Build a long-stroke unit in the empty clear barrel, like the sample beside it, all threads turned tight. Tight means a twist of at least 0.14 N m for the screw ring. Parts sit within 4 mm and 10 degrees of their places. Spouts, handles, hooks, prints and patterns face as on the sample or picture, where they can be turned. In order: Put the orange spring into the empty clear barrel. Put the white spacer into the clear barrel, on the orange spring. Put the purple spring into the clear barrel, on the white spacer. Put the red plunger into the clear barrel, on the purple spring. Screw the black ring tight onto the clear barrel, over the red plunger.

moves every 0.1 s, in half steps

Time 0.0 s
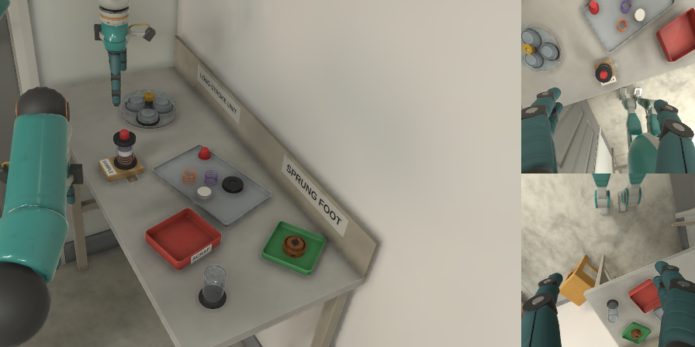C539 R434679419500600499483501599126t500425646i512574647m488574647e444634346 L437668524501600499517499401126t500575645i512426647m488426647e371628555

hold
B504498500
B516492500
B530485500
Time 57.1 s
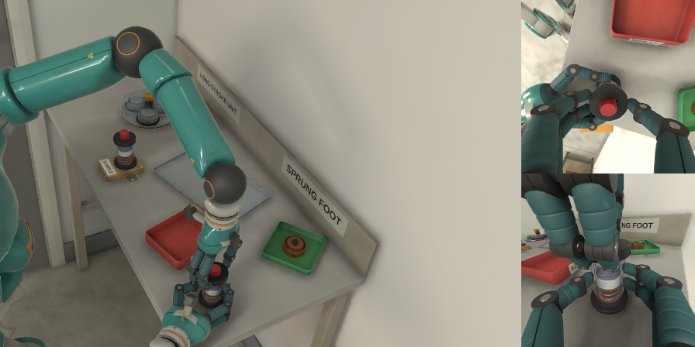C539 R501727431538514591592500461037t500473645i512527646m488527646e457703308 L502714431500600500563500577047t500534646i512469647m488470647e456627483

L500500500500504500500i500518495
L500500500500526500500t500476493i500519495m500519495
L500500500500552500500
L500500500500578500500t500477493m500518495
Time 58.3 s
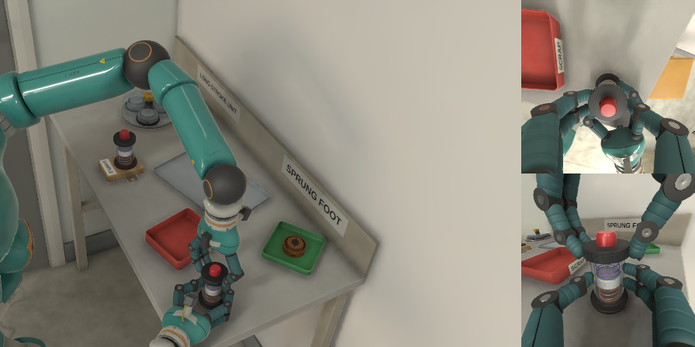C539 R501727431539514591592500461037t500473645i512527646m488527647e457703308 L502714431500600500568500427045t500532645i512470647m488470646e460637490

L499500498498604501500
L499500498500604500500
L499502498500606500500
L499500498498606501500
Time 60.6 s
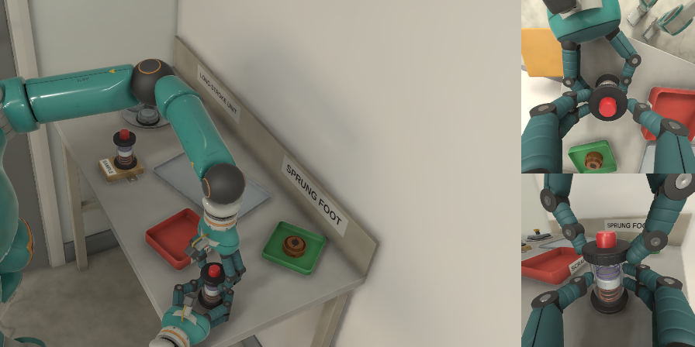C539 R500727431538514591592500461037t500473645i512527646m488527647e457703308 L502714432500600500425500566048t500534645i512468647m488469647e462649494

Lt500503500i500497500m500497500
Lt500504500i500496500m500496500
Lt500505500i500495500m500493500
Lm500495500
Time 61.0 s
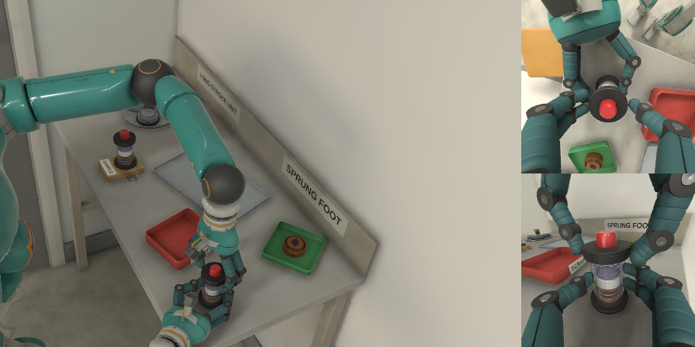C539 R501727431538514591592500461037t500473645i512527646m488527647e457703308 L501714431500600500425500566058t500539645i512464647m488464647e462649494

Lt500501500i500497500
hold
L500500500500496500500
L500500500500474500500
L500502500500446500500
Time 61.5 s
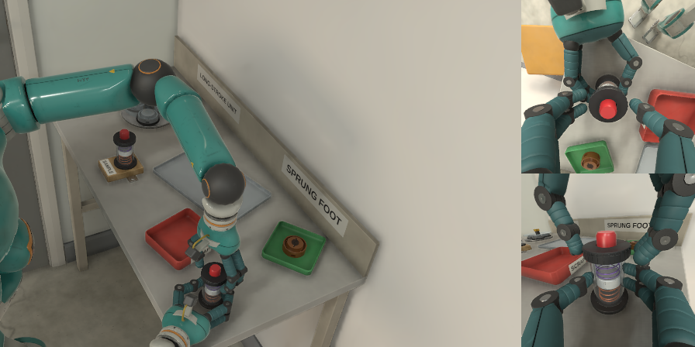C539 R501727431538514591592500461037t500473645i512527646m488527647e457703308 L501714431500600500420500560060t500539645i512462647m488462647e462649494

L500502500500420500500
L500500500500404500500e498486497
L500500500500396500500
L500500500500394500500
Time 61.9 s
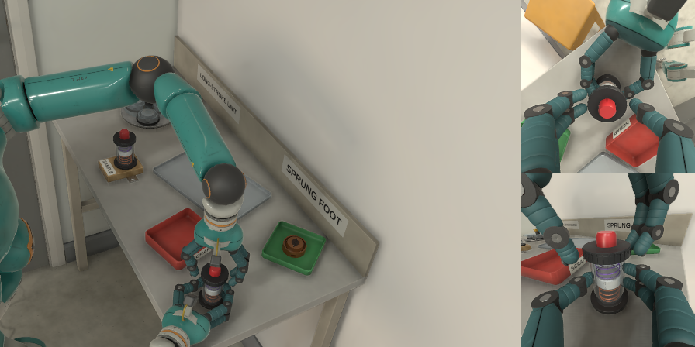C539 R501727431538514591592500461037t500473645i512527646m488527647e457703308 L502714431500600500400500496060t500539645i512462647m488462647e462646494

L500500500500394500500
L500498500500392497500e498484497
L500500500500392497500
L500500500500394500500e495480494
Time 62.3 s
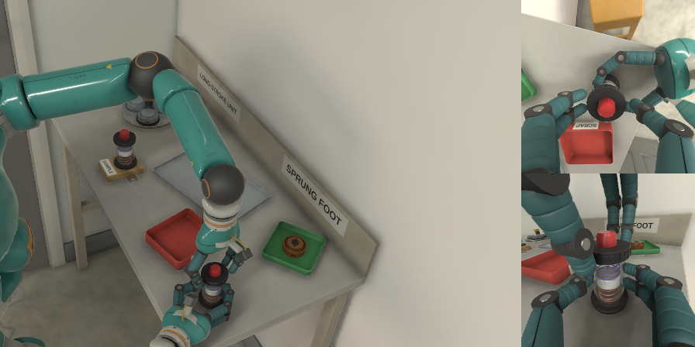C539 R501727431538514591592500461037t500473645i512527646m488527647e457703308 L502714431501600500433500426060t500539645i512462647m488462647e461644493

L500502500500394500500
L502500499499392498500
L500500500500392500500
Rt500522492i500481494m500481494 L501498502500394500500
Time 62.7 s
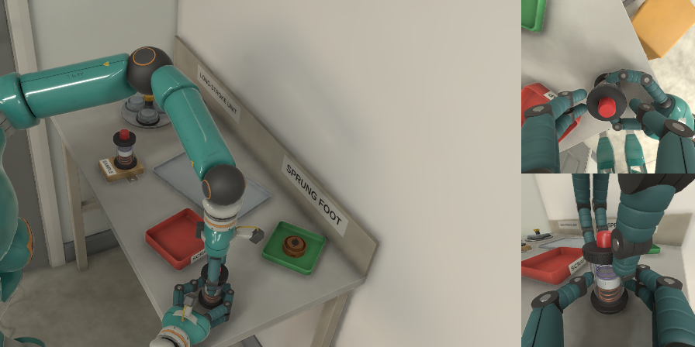C539 R501727431538514591592500461037t500473645i512527646m488527647e457703308 L502714431500600500506500400060t500539645i512462647m488462647e461640492

L502500499502394499500e495478486
L500500500502394499500
L500498500499394498500
L501498502499392498500
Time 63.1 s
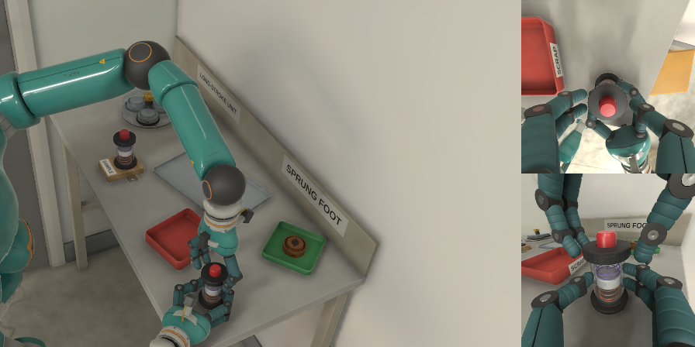C539 R501727431538514591592500461037t500473645i512527646m488527646e457703308 L502714431500600500575500434060t500539645i512462647m488462647e459636490

L501502502500392500500
L500500500500392500500e493478488
L500500500500394500500
L500500500502394499500
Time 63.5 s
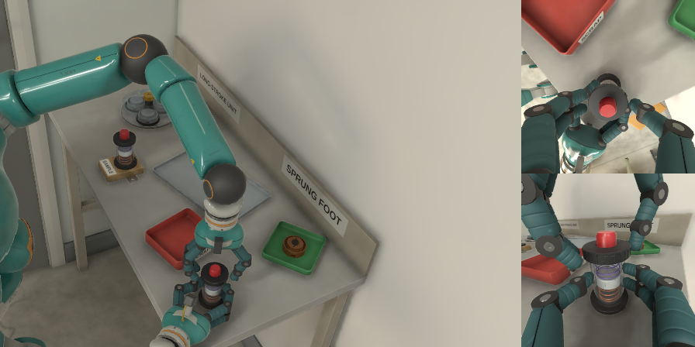C539 R501727431538514591592500461037t500473645i512527646m488527646e457703308 L502714431500600500600500508060t500539645i512462647m488462647e458632487

L500502503502394499500
L500498500499394498500e491474481
L500500500499394498500
L500500500500394500500
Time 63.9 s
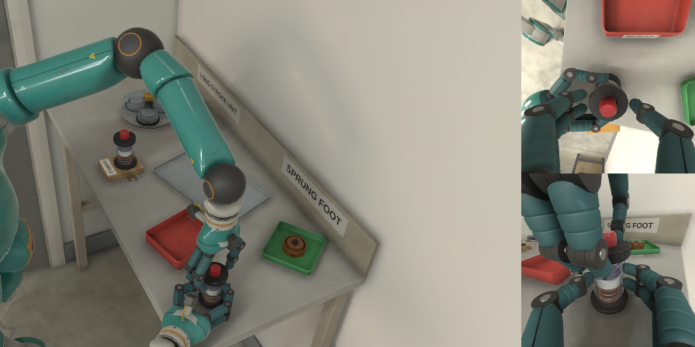C539 R501727431538514591592500461037t500473645i512527646m488527646e457703308 L502714431500600500564500577060t500539645i512462647m488462647e457627483

L498500501500392500500
L498498501500396500500
L500500500500412500500
L500500500500430500500
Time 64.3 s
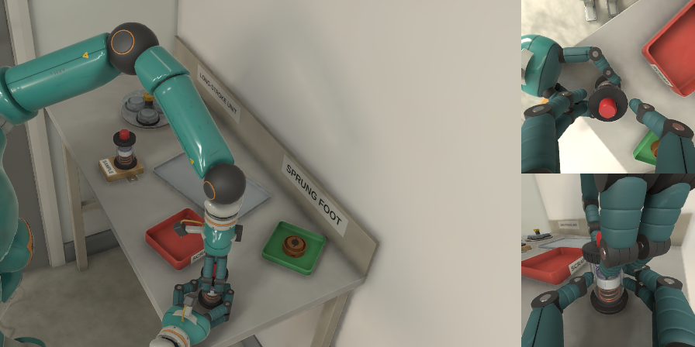C539 R501727431538514591592500461037t500473645i512527646m488527646e457703308 L502714432500600500495500600060t500539645i512462647m488462647e455623480

L500500500500460500500
hold
hold
Lt500496500i500504500m500504500
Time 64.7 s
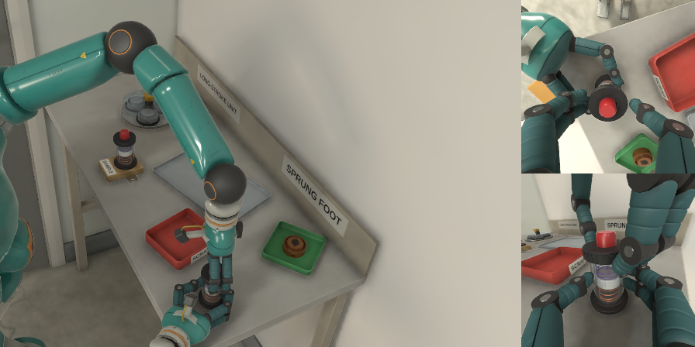C539 R501727431538514591592500461037t500473645i512527646m488527646e457703308 L502714432500600500478500598060t500539645i512462647m488462647e454622478

Lt500492500i500507500m500507500
Lt500493499i500505499m500505499
Lt500498500i500503500m500503500
Lt500501500i500505500m500500501
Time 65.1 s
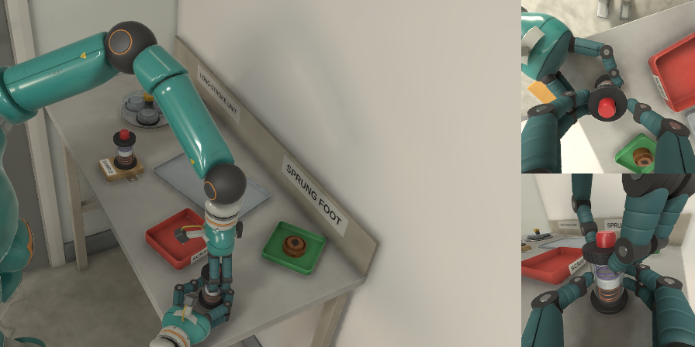C539 R501727431538514591592500461037t500473645i512527646m488527646e457703308 L502714432499600500478500598050t500534645i512467646m488467646e454622478

Lt500493499i500505500m500505500
Lt500483496i500512498m500513498
Lt500474492i500517495m500519495
L500500500500504500500i500518495
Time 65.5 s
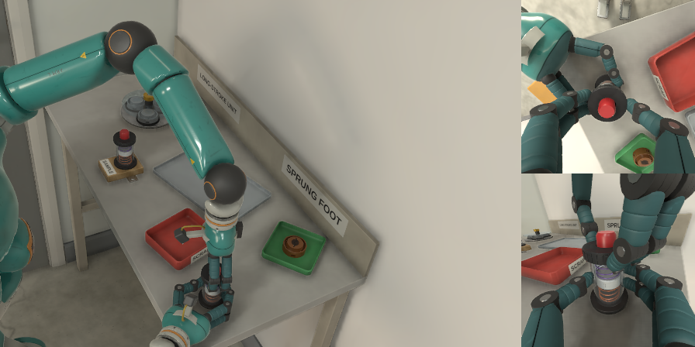C539 R501727431538514591592500461037t500473645i512527646m488527646e457703308 L502714432499600500478500598046t500532645i512469646m488469647e454622478

L500500500500526500500t500475492i500519495m500519495
L500500500500554500500
L500500500500580500500
L502500499500596500500
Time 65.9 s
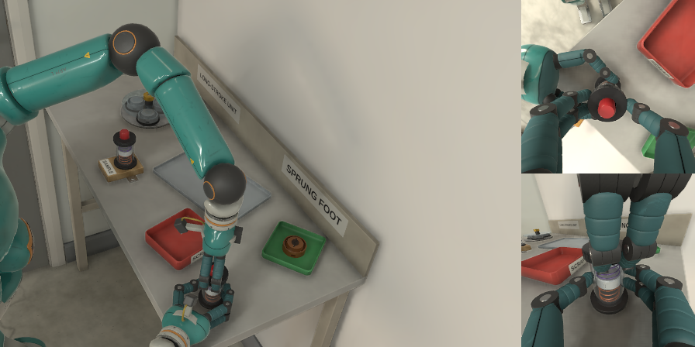C539 R501727431538514591592500461037t500473645i512527646m488527646e457703308 L502714432500600500524500597046t500532645i512469646m488469647e456625481

L502500499500604500500e507518517
L500500497500606500500
L499500498500606500500
L500500500500606503500
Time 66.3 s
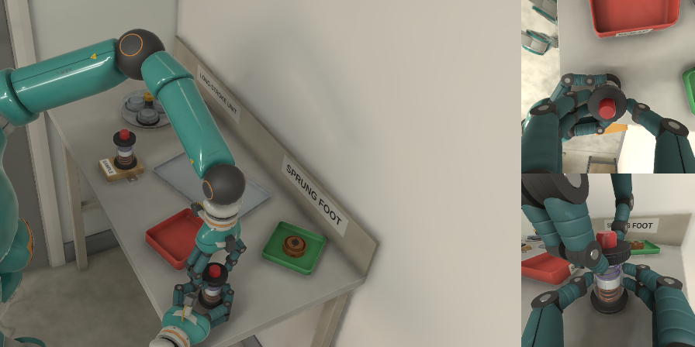C539 R500727431538514591592500461037t500473645i512526646m488527646e457703308 L502714432500600500585500552046t500532645i512469646m488469647e457629485

L500500500500606503500
L500500497500606500500
L499500498500606500500e506516508
L499500498500606500500
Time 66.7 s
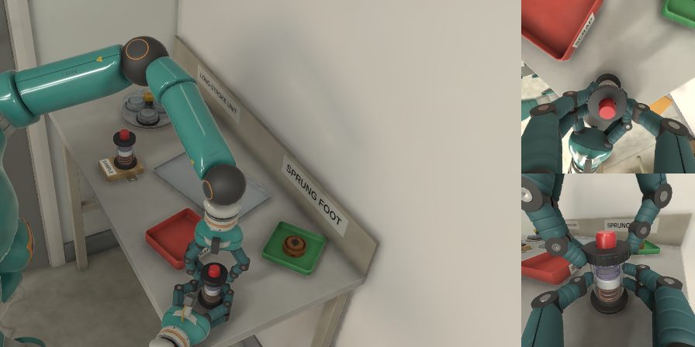C539 R500727431538514591592500461037t500473645i512526646m488527646e457703308 L502714431500600500597500476046t500532645i512469646m488469647e459634488

L499500498500608500500
L499500498500606503500
L499500498500606503500
L499502498500606500500e503514508
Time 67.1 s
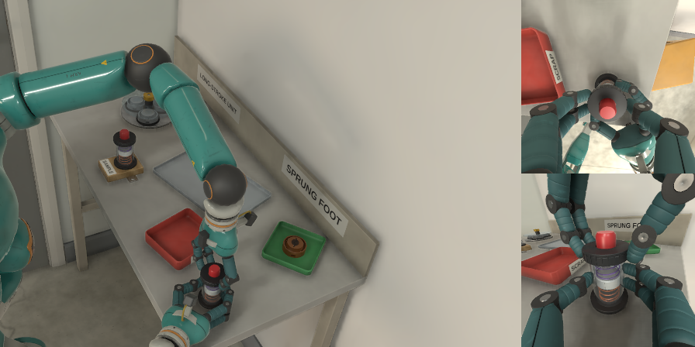C539 R500727431538514591592500461037t500473645i512526646m488527646e457703308 L502714431500600500551500414046t500532645i512469646m488469647e460638490

L499500498500608500500
L499500498500606500500
L500500500498606501500
L500500500500608503500e500510507
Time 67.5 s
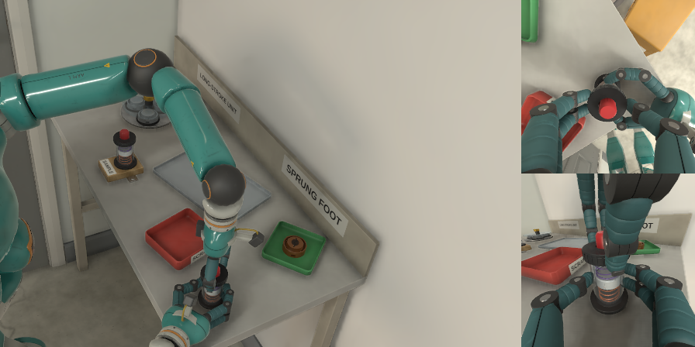C539 R500727431539514591592500461037t500473645i512526646m488527646e457703308 L502714431500600500474500403046t500531645i512469646m488469647e461642492

L499500498501606502500
L499500498500604500500
L499500498498590501500
L498500501498574501500
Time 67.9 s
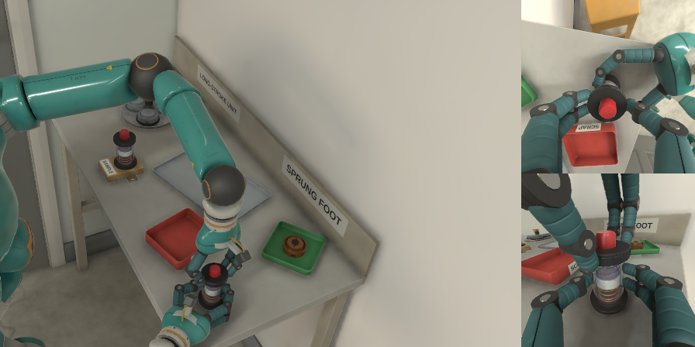C539 R501727431539514591592500461037t500472645i512526646m488526646e457703308 L502714431500600500418500443046t500532645i512469646m488469647e461645493

L498500501500562500500
L500500500500554500500
L500500500500544500500
L500500497500534500500
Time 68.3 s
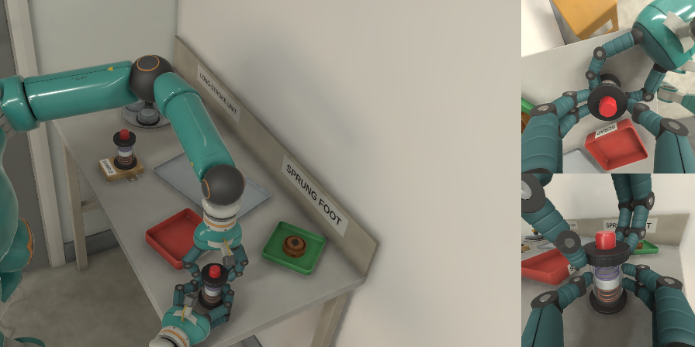C539 R501727431540514591592500460037t500471645i512525646m488526645e457703308 L501714432500600500403500475045t500531645i512469646m488470646e462646494

L500500497500522500500t500477493m500516496
hold
hold
Rt500518494i500487496m500488497 Lt500483496i500515497m500511498
Rt500506498i500495499m500496499 Lt500494499i500505499m500504499
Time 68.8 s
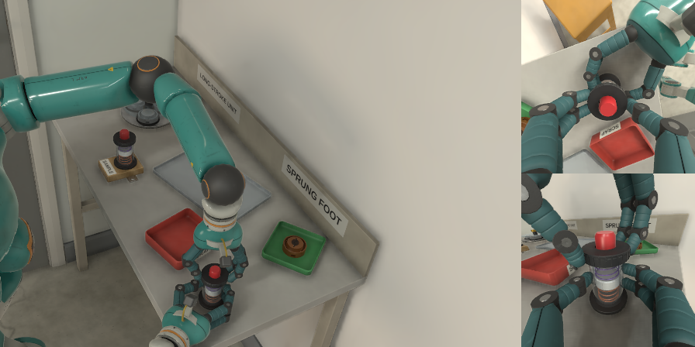C539 R501727431540514591591500460037t500471645i512526645m488526645e457703308 L502714432501600500402501481045t500532645i512468646m488470646e462647494

Rt500499500i500501500m500501500 Lt500501500i500499500m500499500
Rt500498500i500502500m500502500 Lt500502500i500498500m500498500
Rt500497500i500503500m500502500 Lt500503500i500497500m500497500
Rt500496500i500503500m500503500 Lt500503500i500496500m500496500
